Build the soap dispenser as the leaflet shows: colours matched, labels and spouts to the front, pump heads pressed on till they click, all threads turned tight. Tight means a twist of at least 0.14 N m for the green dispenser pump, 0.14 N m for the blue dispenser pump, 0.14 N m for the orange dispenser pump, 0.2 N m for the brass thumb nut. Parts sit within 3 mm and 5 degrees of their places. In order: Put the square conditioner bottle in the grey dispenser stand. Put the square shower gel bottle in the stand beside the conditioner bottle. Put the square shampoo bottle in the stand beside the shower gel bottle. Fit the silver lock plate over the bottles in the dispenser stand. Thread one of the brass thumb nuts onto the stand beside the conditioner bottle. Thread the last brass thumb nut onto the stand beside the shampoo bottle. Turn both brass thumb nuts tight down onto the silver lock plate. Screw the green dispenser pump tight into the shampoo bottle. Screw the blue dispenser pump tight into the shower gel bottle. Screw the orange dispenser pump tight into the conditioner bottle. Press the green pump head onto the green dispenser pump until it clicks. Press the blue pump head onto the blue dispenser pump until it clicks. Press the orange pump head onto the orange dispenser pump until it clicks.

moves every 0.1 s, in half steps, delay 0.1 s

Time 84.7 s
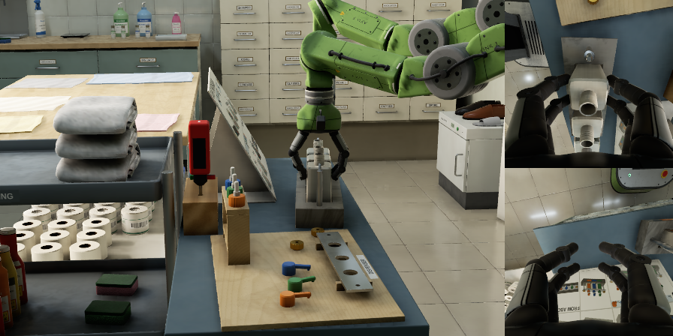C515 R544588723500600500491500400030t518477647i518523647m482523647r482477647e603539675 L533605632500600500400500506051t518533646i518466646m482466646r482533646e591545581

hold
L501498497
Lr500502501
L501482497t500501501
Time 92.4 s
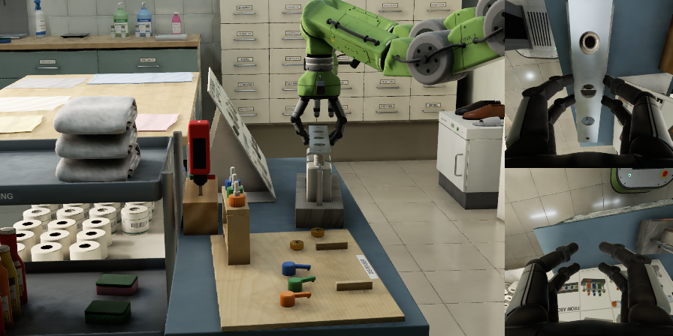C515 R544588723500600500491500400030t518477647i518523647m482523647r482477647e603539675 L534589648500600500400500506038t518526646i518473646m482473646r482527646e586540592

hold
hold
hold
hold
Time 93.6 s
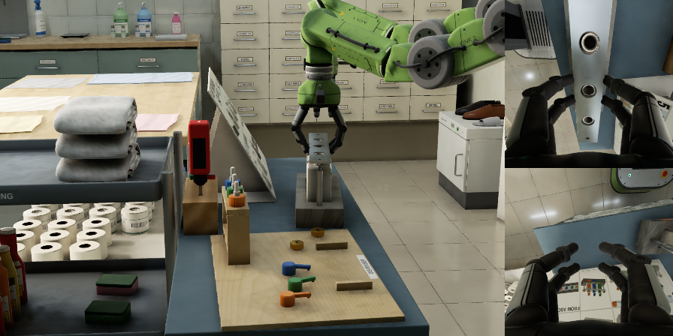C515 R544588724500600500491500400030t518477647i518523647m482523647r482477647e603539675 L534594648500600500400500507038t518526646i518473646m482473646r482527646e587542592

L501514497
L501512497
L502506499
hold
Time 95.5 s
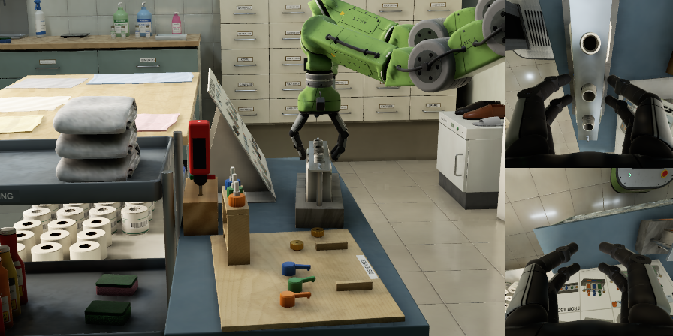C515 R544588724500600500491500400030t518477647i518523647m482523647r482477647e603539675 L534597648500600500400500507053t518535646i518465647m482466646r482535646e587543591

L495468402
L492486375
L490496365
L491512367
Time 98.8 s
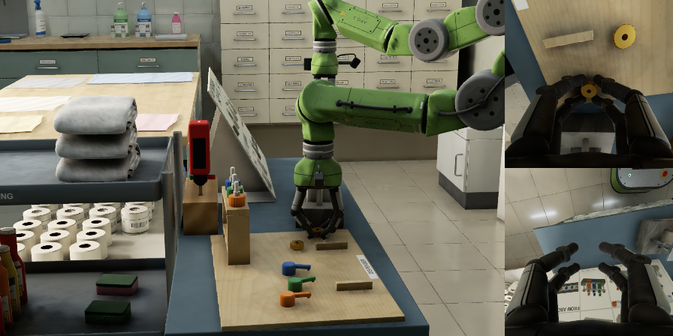C515 R544588723500600500491500400030t518477647i518523647m482523647r482477647e603539675 L530625597500600500400500507007t518512647i518490647m482489646r482512647e600555566

Lt500495500i500505500m500505500r500495500
Lt500495500i500505500m500505500r500495500
Lt500498499i500504498m500503498r500496498
Lt500492495i500513493m500512493r500487493
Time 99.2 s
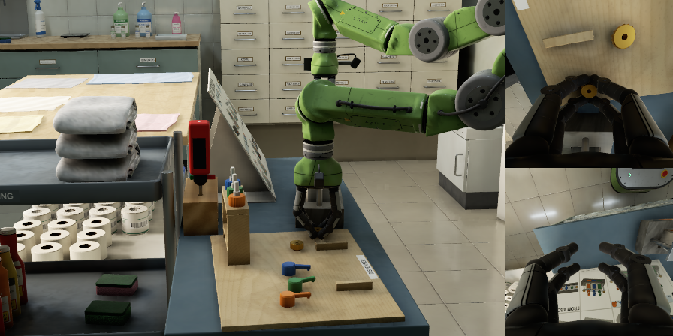C515 R544588723500600500491500400030t518477647i518523647m482523647r482477647e603539675 L530624597500600500400500507000t518507647i518493647m482493647r482508647e600555566

Lt500486492i500521488m500520488r500480488
Lt500487493i500519489
L501494497t500490495i500515492m500515492r500485492
L501470497m500515493r500485493
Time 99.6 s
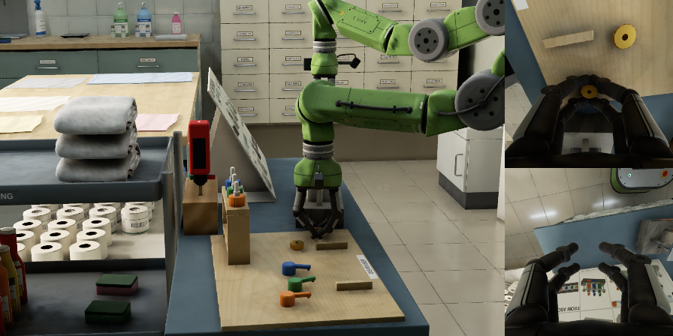C515 R544588723500600500491500400030t518477647i518523647m482523647r482477647e603539675 L530625597500600500400500508000t519506645i518496645m482495645r482505645e600555566

L502444499
L502424504t500489495i500516492m500517492r500484492
L503414507t500487494i500519490m500519490r500481490
L503410516t500486493i500521489m500521489r500479489
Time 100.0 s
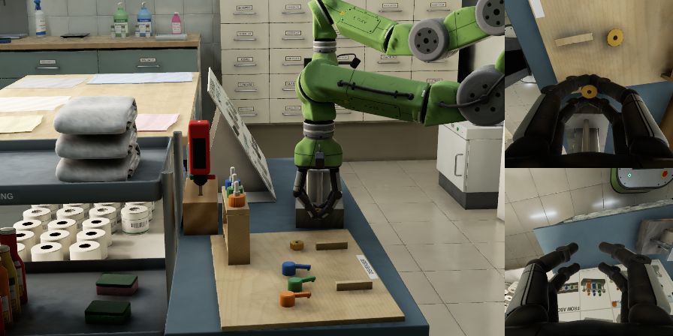C515 R544588723500600500491500400030t518477647i518523647m482523647r482477647e603539675 L530612597500600500400500507000t519506646i518495645m482495645r482506646e601553565

L503410527t500485492i500522488m500522488r500478488
L505410548499502498500
L507414573499504498500i500522487
L508432596500506500500
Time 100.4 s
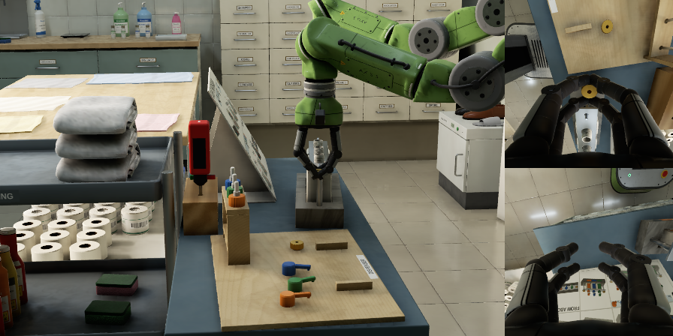C515 R544588723500600500491500400030t518477647i518523647m482523647r482477647e603539675 L531594605500600500400500508000t519506646i518496646m482495645r482506646e598547568

L509452613500506500500t499487494i500519490m500518490r500481490
L512472621500506500500t499489495i500516492m500516492r500483492
L511482623502506499500t500487494i500519490m500518490r500481490
L511492623502506499500t500485492i500521488m500521488r500478488
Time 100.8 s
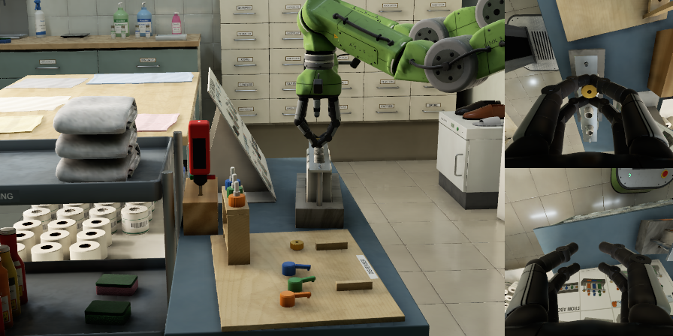C515 R544588723500600500491500400030t518477647i518523647m482523647r482477647e603539675 L533585629500600499401500513000t518506646i518496646m482495645r482506646e591541579

L512498625502506499500i500522487m500522488r500477487
L511504623503506501500
L511504623
L512504619503504501500
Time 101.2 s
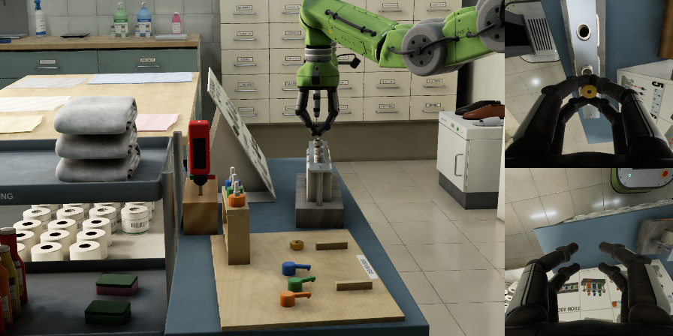C515 R544588723500600500491500400030t518477647i518523647m482523647r482477647e603539675 L535585656500600498401501517000t519506646i518496646m482495645r482506646e584536596

L512506610503506501500
L508512581
L507518551505502502500
L503514523
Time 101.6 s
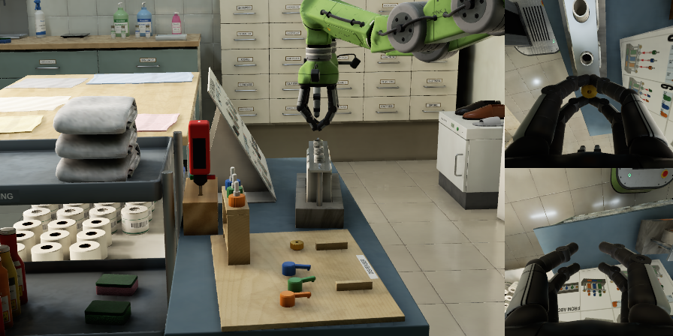C515 R544588724500600500491500400030t518477647i518523647m482523647r482477647e603539675 L536588676500600498402501520000t519506646i518496646m482495645r482506646e580527612

hold
Lt500487494i500519490m500519490r500481490
Lt500490495i500515492m500515492r500484492
hold
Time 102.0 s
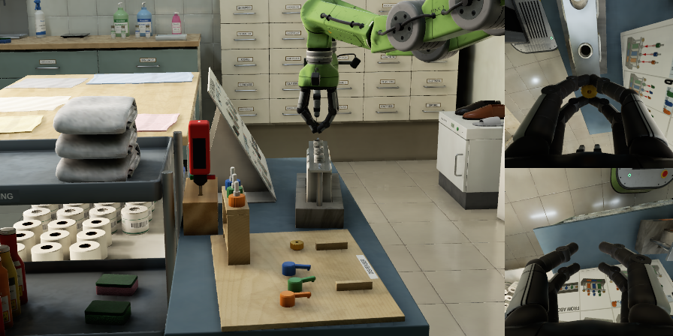C515 R544588723500600500491500400030t518477647i518523647m482523647r482477647e603539675 L537589678500600500402500520000t519506646i518496646m482495645r482506646e580527614

Li500516492
hold
Lm500516492
hold
hold
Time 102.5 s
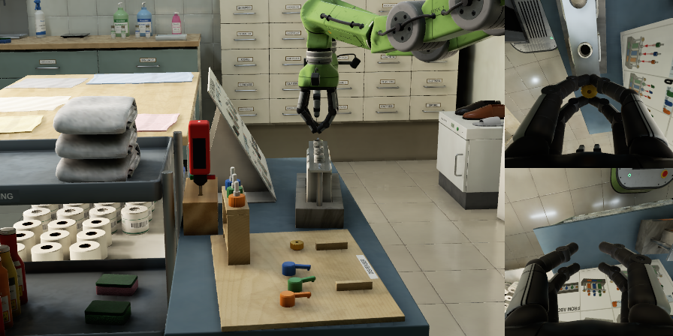C515 R544588724500600500491500400030t518477647i518523647m482523647r482477647e603539675 L536589678500600500402500520000t519506646i518495646m482495646r482506646e580527614

hold
L503510497
L503522497
L502526495
L501520497
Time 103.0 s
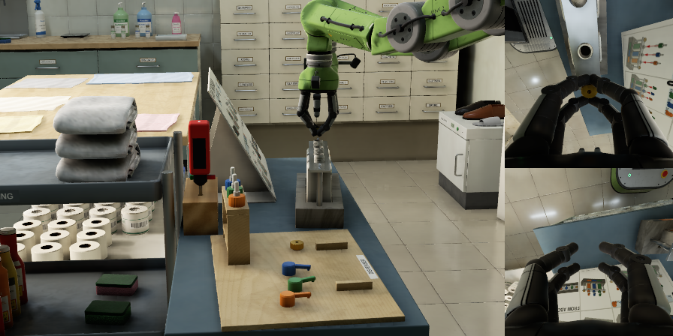C515 R544588723500600500491500400030t518477647i518523647m482523647r482477647e603539675 L537592678500600500402500520000t519506646i518495646m482495646r482506646e580528614

L503512497
hold
Lt500488494i500518491m500518491r500482491
Lt500489495i500516492m500516492r500484492
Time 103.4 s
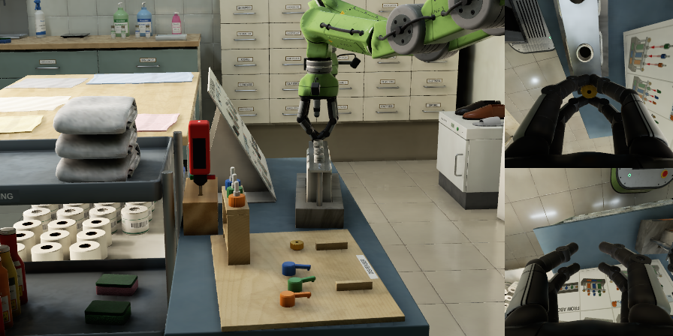C515 R544588723500600500491500400030t518477647i518523647m482523647r482477647e603539675 L537595678500600500402500520000t519506646i518495646m482495646r482506646e580528614

L501500497500508500500
L501500497500546500500
L501498497500584500500t499487494i500519490m500519490r500481490
L501500497500604500500t499486492i500521488m500521488r500479488
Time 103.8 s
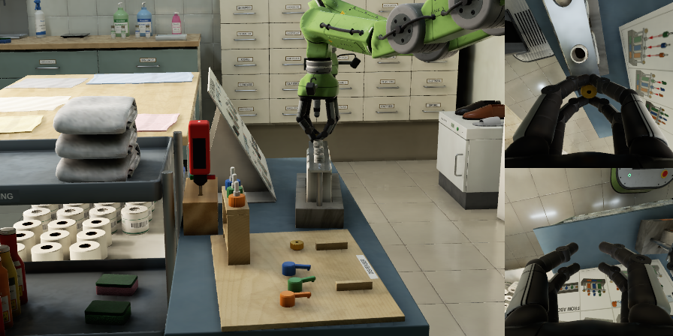C515 R544588723500600500491500400030t518477647i518523647m482523647r482477647e603539675 L536595678500600500409500541000t519506646i518495646m482495646r482506646e580528614

L502500499500610500500t500485491i500523486m500523487r500477487
L502498499500610500500t500485492i500523487
L502498499500610500500e497484503
L502498499502610499500
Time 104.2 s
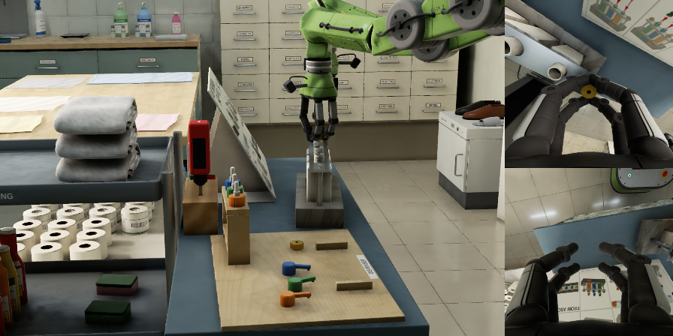C515 R544588723500600500491500400030t518477647i518523647m482523647r482477647e603539675 L536595678500600499465500594000t519505645i518495646m482495645r482505646e580526614

L502500499503610501500
L501500497501608502500
L502498499500608500500
L502498499500610500500
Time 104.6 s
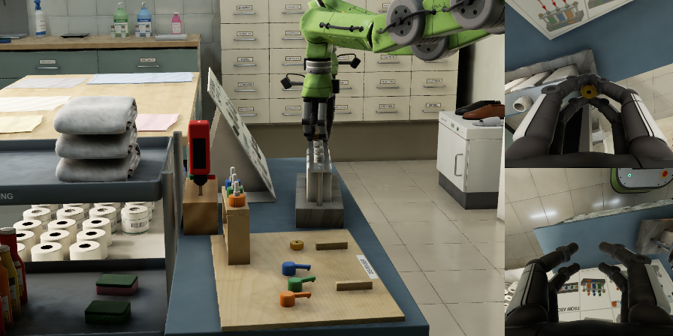C515 R544588723500600500491500400030t518477647i518523647m482523647r482477647e603538675 L536595678500600500542500591000t519505646i518495646m482495645r482505646e580524614

L502500499500610500500
L502500499500610500500
L502498499500602500500
L502498499502566499500
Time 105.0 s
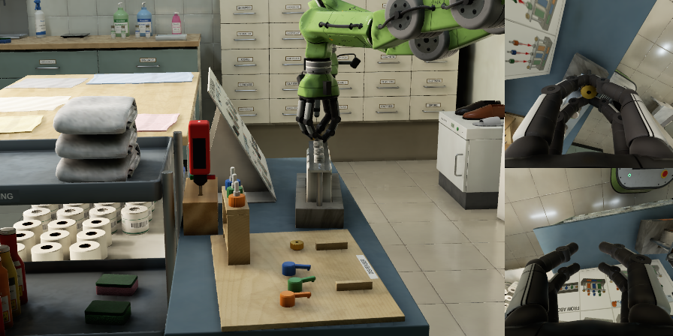C515 R544588723500600500491500400030t518477647i518523647m482523647r482477647e603538675 L536595678500600500594500533000t519505646i518495646m482495645r482505646e579521615

hold
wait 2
L501498497500500500500
hold
hold
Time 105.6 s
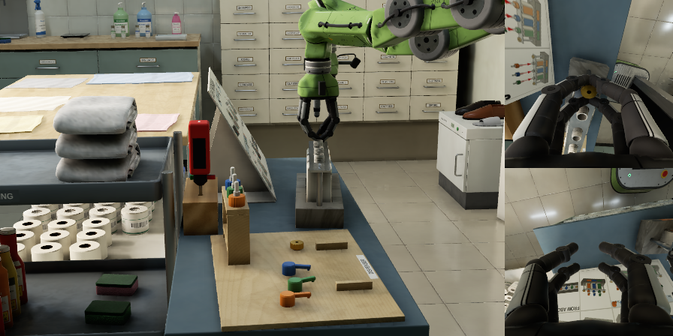C515 R544588723500600500491500400030t518477647i518523647m482523647r482477647e603538675 L536595678501600500599499514000t519506646i518495646m482495645r482506646e579520615

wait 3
Li500522487m500522487r500478487
Lt500486492m500521487
Lt500487492i500520488m500520488r500480488
Lt500496495i500510493m500509493r500490493
Lt500510499i500491499m500491499r500508499
Lt500519502i500479502m500479502r500519502
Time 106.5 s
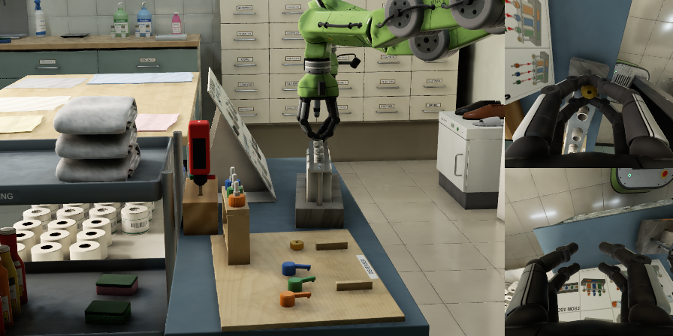C515 R544588723500600500491500400030t518477647i518523647m482523647r482477647e603538675 L536595678501600500599499514000t519507644i518496645m482495644r482506645e579520615

Lt500517502i500479503m500480503r500519502
Lr500514502
Lt500502500i500495500m500495500r500505500
Li500499500m500499500r500501500
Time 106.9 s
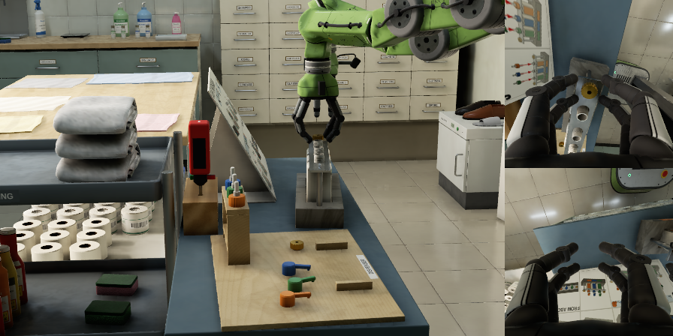C515 R544588724500600500491500400030t518477647i518523647m482523647r482477647e603538675 L536595678501600500599499514034t519525646i518475647m482475647r482525647e579520615

Li500501500m500501500r500499500
hold
Lt500499500r500499500
L503498497i500501500m500501500r500499500
hold
Lt500499500i500501500m500501500r500499500
L501492497r500499500
L499470492500492500500
L494452481500478500500
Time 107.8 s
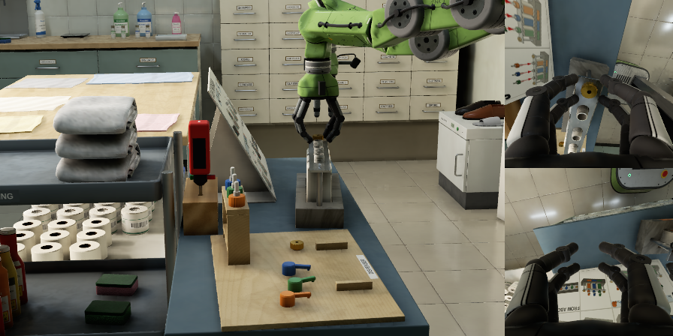C515 R544588723500600500491500400030t518477647i518523647m482523647r482477647e603538675 L536594678501600500599499514031t519523646i518477647m482477646r482524646e579520615

L479462457500446500500
L467484432500414500500
L456500417500396500500
L454508413498392501500
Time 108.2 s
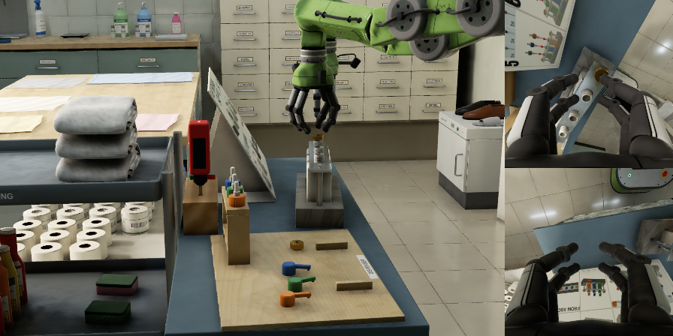C515 R544588724500600500491500400030t518477647i518523647m482523647r482477647e603538675 L532588670500600501587499549030t519523646i518477647m482477646r482523646e579522608

L453512411497390499500
L454512413499392498500
L455510415500392500500
L454510413498392501500
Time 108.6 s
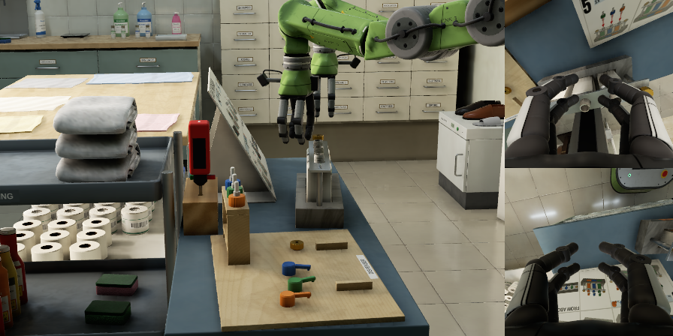C515 R544588723500600500491500400030t518477647i518523647m482523647r482477647e603538675 L521590652500600501526499597030t519523646i518477647m482477646r482523646e577529598

L454512413498390501500
L457512414498390501500
L461514412499392498500
L466516410500392500500
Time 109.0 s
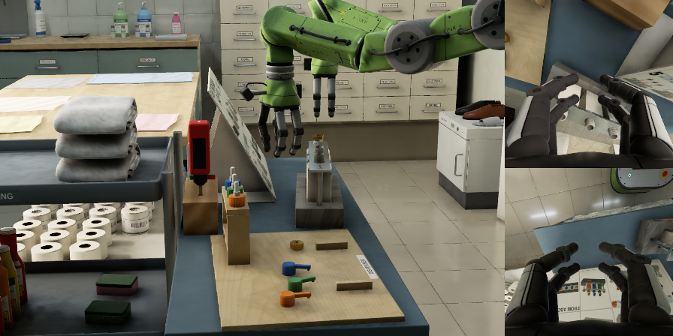C515 R544588723500600500491500400030t518477647i518523647m482523647r482477647e603538675 L512592634500600500449500586030t519523646i518477647m482477646r482523646e575535589

L479522409498390501500
L489524409498390501500
L501528406500392500500
L513534403500392500500
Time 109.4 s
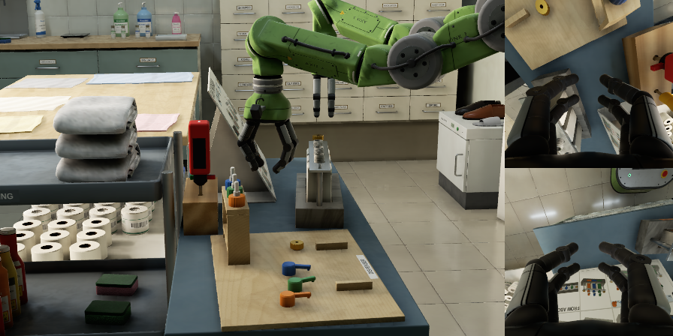C515 R544588723500600500491500400030t518477647i518523647m482523647r482477647e603538675 L506597615500600500403500523030t519523646i518477647m482477646r482523646e575541580

L528542401500390500500
L538546399499392498500
L544546403499398498500
L547544412497406499500
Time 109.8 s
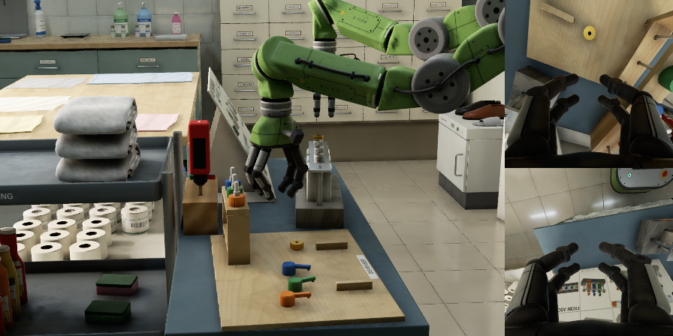C515 R544588723500600500491500400030t518477647i518523647m482523647r482477647e603538675 L511605595500600501416500446030t519523646i518477647m482477646r482523646e584549570

L540536431498426501500
L528524453500450500500
L516512476500474500500
L505504491
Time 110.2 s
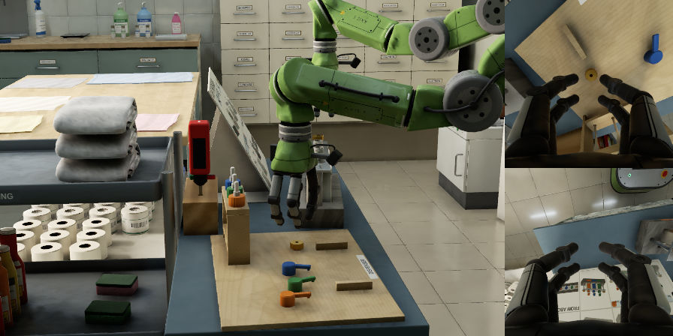C515 R544588723500600500491500400030t518477647i518523647m482523647r482477647e603538675 L519613580500600500456500410030t519523646i518477647m482477646r482523646e594555563

hold
hold
hold
hold
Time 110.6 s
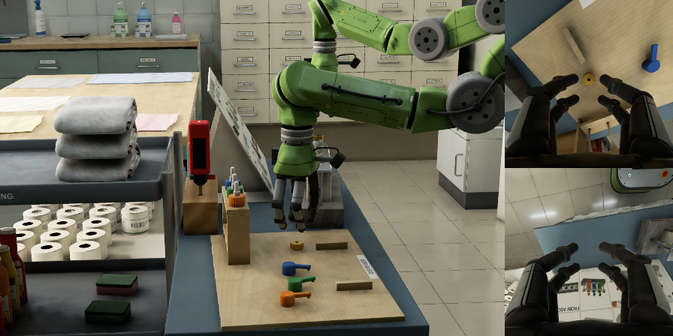C515 R544588723500600500491500400030t518477647i518523647m482523647r482477647e603538675 L519613579500600500459500409030t519523646i518477647m482477646r482523646e595556563

hold
L501522497
L501546497
L502554499
L500544500500500500500
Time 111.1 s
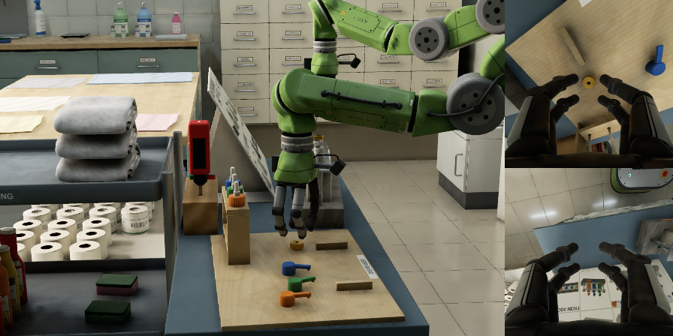C515 R544588723500600500491500400030t518477647i518523647m482523647r482477647e603538675 L519618579500600500459500409030t519523646i518477647m482477646r482523646e594556563

L502526499
hold
hold
hold
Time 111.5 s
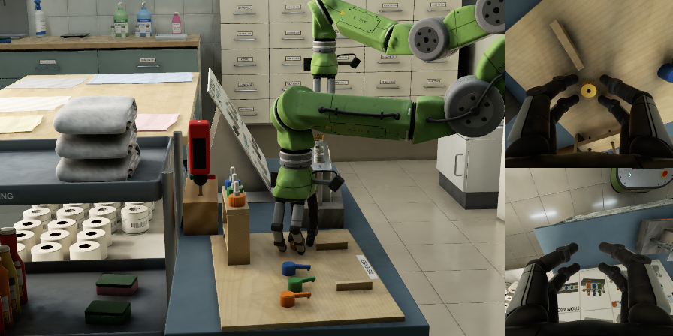C515 R544588723500600500491500400030t518477647i518523647m482523647r482477647e603538675 L519624579500600500459500409030t519523646i518477647m482477646r482523646e594557563

hold
Rt500505500i500495500m500495500r500505500 Lt500496500i500505500m500505500r500495500
Rt500504499i500493498m500493498r500507498
Rt500501500i500498500m500498500r500502500 Lt500496500i500505500m500505500r500495500
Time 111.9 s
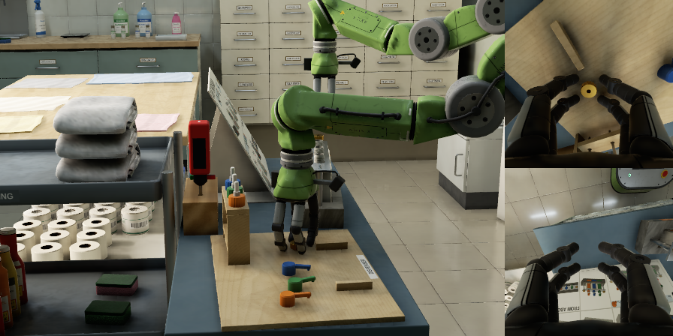C515 R544588723500600500491500400025t518480647i518521647m482521647r482479647e603538675 L519624579500600500459500409026t519521646i518479647m482479646r482521647e594557563

Rt500503499i500496499m500496499r500504499 Lt500496501i500505500m500505500r500495500
Rt500508498i500489497m500489497r500511497 Lt500496501i500505500m500505500r500495500
Rt500501500i500499500m500499500r500501500 Lt500496500i500505500m500505500r500495500
Rt500498501i500503501m500503501r500497501 Lt499494500i500505500m500505500r500495500
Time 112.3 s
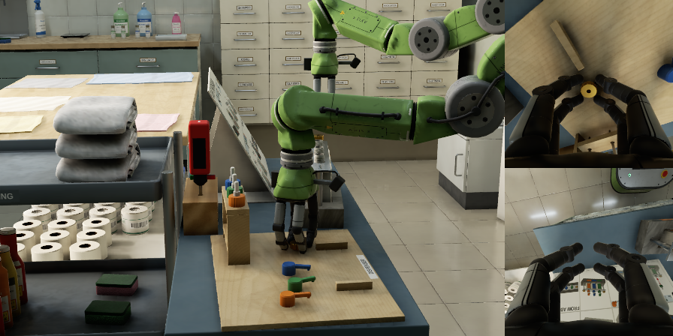C515 R544588723500600500491500400011t518486645i518512645m482512645r482487645e603538675 L519624579500600500459500409015t519516647i518485647m482485647r482515647e594557563

Ri500506502m500506502r500494502 Lt499494500i500505500m500505500r500495500
Lt500495500i500506500m500505500r500495500
Lt500494500i500506500m500505500r500495500
Lt500494500i500506500m500505500r500495500
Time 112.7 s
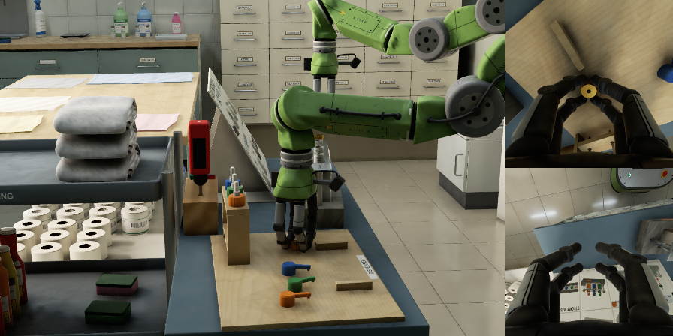C515 R544588723500600500491500400020t518482646i518518646m482518646r482482646e603538675 L519624579500600500459500409002t518509647i518491647m482491647r482509647e594557563

Lt500499499i500502499m500502499r500499499
Lt500494496i500510494m500510495r500491495
Lt500488493i500519489m500518490r500482490
Lt500484491i500523486m500522487r500477487
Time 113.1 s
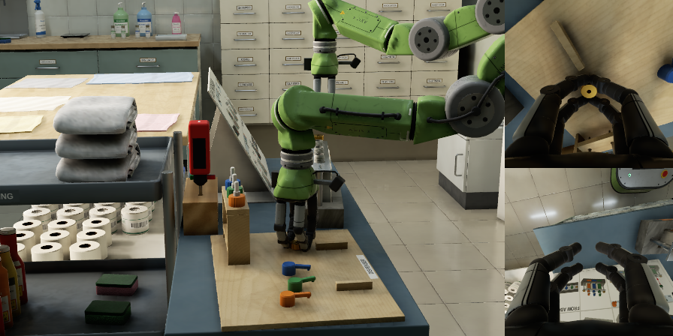C515 R544588723500600500491500400020t518482646i518518646m482518646r482482646e603538675 L519625579500600500459500409000t519506646i518494646m482494646r482506646e594557563

Lt500487493i500519490m500518490r500481490
R501496493500486500500 L504486505500492500500t500490495i500515493m500514493r500486493
R499494483500462500500 L508462514500476500500
R497492468500434500500 L513442529500448500500
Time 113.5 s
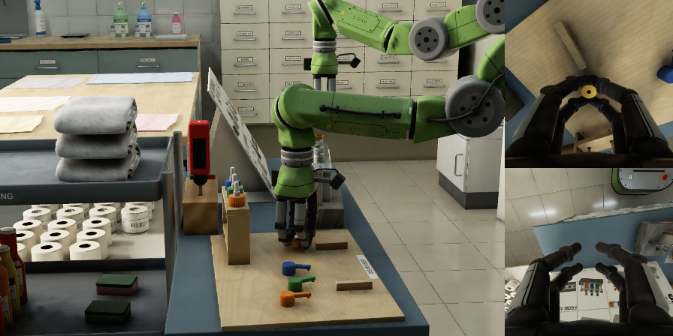C515 R544588723500600500498500400020t518482646i518518646m482518646r482482646e603538675 L519623580500600500463500407000t519506646i518495645m482494645r482505645e594557563

R497490458500410500500 L519434549500418500500t500489495i500517492m500516492r500484492
R494488450500394500500 L522432562500400500500t500487494i500519490m500518491r500482491
R493488449501390502500 L525430568500392500500t500486492i500521488m500520489r500480489
R493488449500388500500 L525430570502390499500t500485492i500522487m500522488r500479488
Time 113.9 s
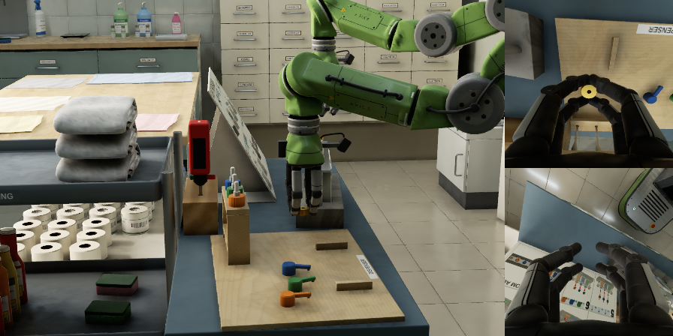C515 R542586714500600500561500421020t518482646i518518646m482518646r482482646e605536671 L523609591500600499522500402000t519506646i518495646m482495645r482505645e596556565

R493488449500388500500 L525430568502390499500
R494488450500388500500 L525430568502390499500
R496490450498388501500e507496486 L525430568502390499500m500521488
R494488450498388501500e503506488 L524436566502392499500
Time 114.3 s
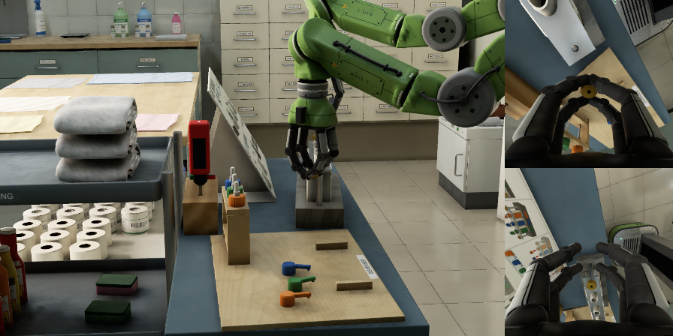C515 R541584703500600501600500490020t518482646i518518646m482518646r482482646e608532667 L528595605499600500586500448000t519505646i518495645m482495645r482505645e594554570

R493488449500388500500e503506488 L525444563501396497500
R493488449500388500500e503502488 L519468550499418498500
R494488450500390500500e502504488 L513506529500450500500e498496512
R493488449500390500500e502500488 L507524512502476499500e504506500
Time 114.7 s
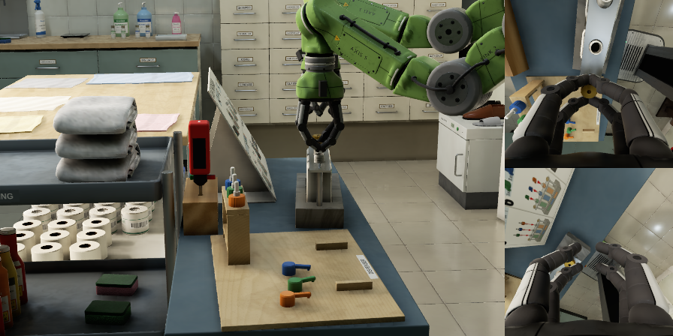C515 R539581693500600500575500566020t518482646i518518646m482518646r482482646e609533664 L532586617500600499599500512000t519505646i518495645m482495645r482505645e591551576

R495488448499388498500e500496489 L503516503
R495492448499390498500
R494498450498394501500 Lt499490495i500515492m500515493r500485493
R497514462498416501500e503500492
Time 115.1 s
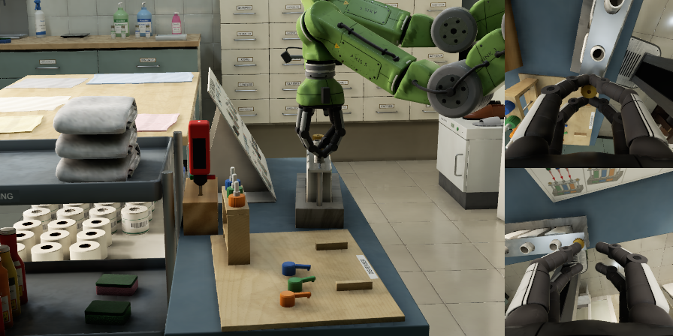C515 R537580682500600501504499600020t518482646i518518646m482518646r482482646e610533661 L533589618500600500598500519000t519505646i518495645m482495645r482505645e592552576

R500534478498454501500e503516497
R501538491500482500500e502522499 Le498500501
hold
hold
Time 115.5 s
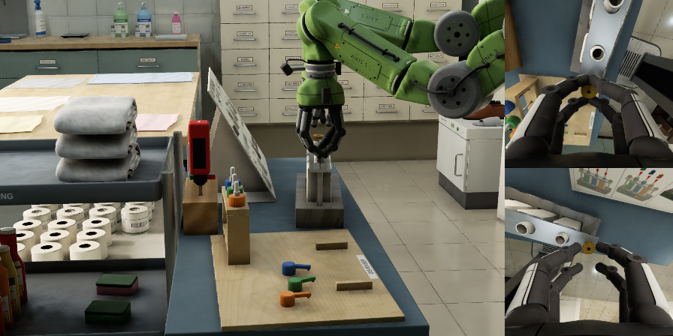C515 R537586678501600500473500596020t518482646i518518646m482518646r482482646e611534660 L533589618500600500598500518000t518506646i518495646m482494646r482505645e592552576

hold
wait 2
R502500499
L502498499
hold
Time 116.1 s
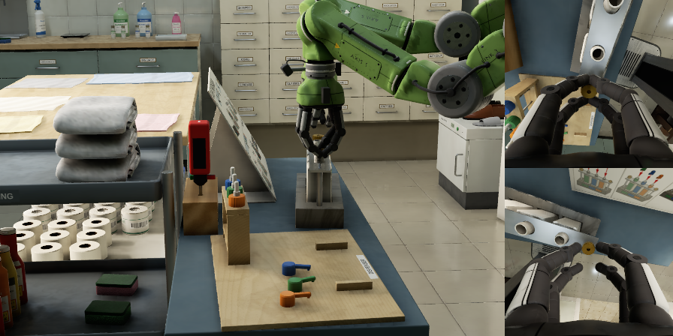C515 R537586678500600500473500596020t518482646i518518646m482518646r482482646e611535660 L533589618500600500598500518000t518506646i518495646m482494646r482505645e592552576

hold
hold
R502514499 L502512499500498500500
R501530497 L501524497
R501532497 L501526497
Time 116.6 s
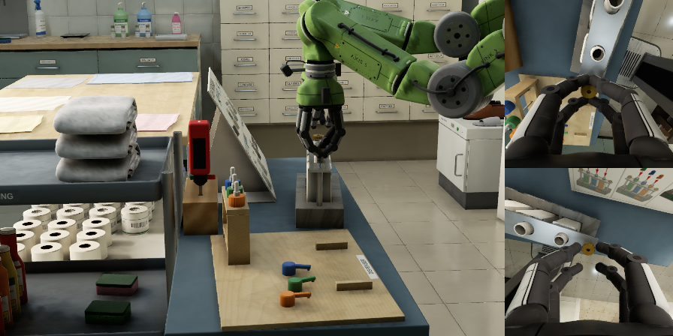C515 R537587678500600500473500596020t518482646i518518646m482518646r482482646e611535660 L533590618501600500598499519000t518506646i518495646m482494646r482505645e592552576

R502526499 L502520499
R502520499 L502512499501500502500
R502516499
R504510498 Lt500489495i500517492m500516492r500484492
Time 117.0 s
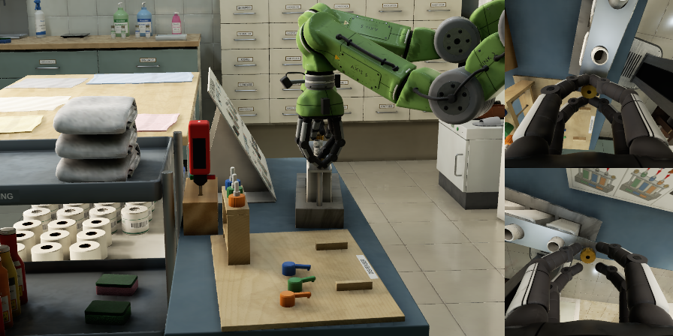C515 R536593678500600500473500596020t518482646i518518646m482518646r482482646e611538660 L532595618500600500598500519000t518506646i518495646m482495646r482505645e593555576

R502504499 Li500515492m500515492r500485492
hold
Li500517492m500516492r500484492
Rt500502500i500498500m500498500r500502500 Lt500486493i500520489m500519490r500480490
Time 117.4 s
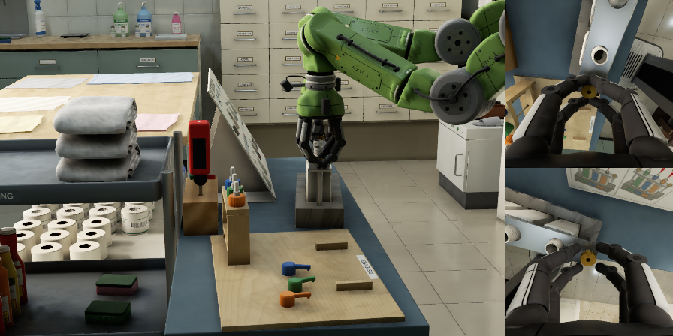C515 R536595678500600500473500596020t518482646i518518646m482518646r482482646e611539660 L533595618500600500598500519000t519506646i518495646m482495645r482505645e593555576

Rt500504500i500495500m500495500r500505500 Lt500484492i500522488m500522488r500478488
Rt500504500 Li500522487
Rt500504500i500495500m500495500r500505500 Lt500489495i500516492m500515493r500485493
Rt500504500i500495500m500495500r500505500
Rt500504500i500495500m500495500r500505500 Lt500488494i500517491m500516491r500484491
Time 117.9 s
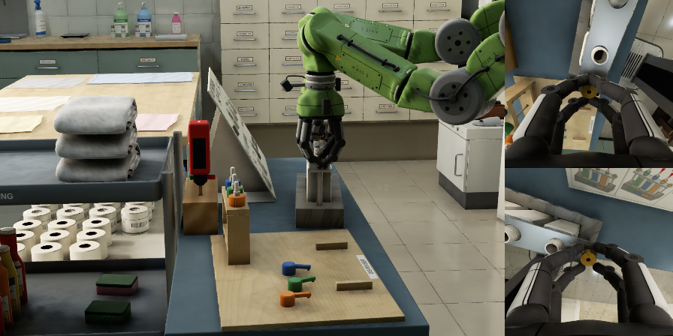C515 R537595678500600500473500596011t518487646i518513647m482513647r482487647e611539660 L533595618500600500598500519000t519506646i518495646m482495646r482505645e593555576

Rt500504500i500495500m500495500r500505500 Lt500486493i500519490m500519490r500481490
Rt500504500i500495500m500495500r500505500 Lt500485492i500522488m500521488r500479488
Rt500504500i500495500m500495500r500505500 Lt500489495i500516492m500515493r500485493
Rt500505500 Lt500487494i500518491m500518491r500482491
